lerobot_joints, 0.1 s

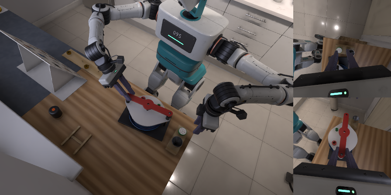R joints 96 22 -88 74 -56 77 -59, 494 23 976, -19 55 -81, 95 32 -1, 27. L joints 126 67 -110 106 107 -100 -23, 410 350 997, 0 0 -100, 88 47 0, 34. Torso joints 300. Base. Camera 795 337 1647, -44 -31 -84, -68 73 8
{"right_j1.pos": 95.9, "right_j2.pos": 22.2, "right_j3.pos": -87.9, "right_j4.pos": 73.6, "right_j5.pos": -55.6, "right_j6.pos": 76.7, "right_j7.pos": -59.2, "right_grip.pos": 21, "left_j1.pos": 126.0, "left_j2.pos": 66.7, "left_j3.pos": -109.6, "left_j4.pos": 106.1, "left_j5.pos": 107.1, "left_j6.pos": -99.5, "left_j7.pos": -23.4, "left_grip.pos": 26, "t1.pos": 299.7, "forward.pos": 0.0, "left.pos": 0.0, "turn_left.pos": 0.0}

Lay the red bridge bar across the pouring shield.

{"right_j1.pos": 95.2, "right_j2.pos": 22.4, "right_j3.pos": -88.0, "right_j4.pos": 73.8, "right_j5.pos": -55.8, "right_j6.pos": 76.2, "right_j7.pos": -59.6, "right_grip.pos": 0, "left_j1.pos": 126.0, "left_j2.pos": 66.6, "left_j3.pos": -109.6, "left_j4.pos": 106.1, "left_j5.pos": 107.1, "left_j6.pos": -99.5, "left_j7.pos": -23.4, "left_grip.pos": 26, "t1.pos": 299.7, "forward.pos": 0.0, "left.pos": 0.0, "turn_left.pos": 0.0}
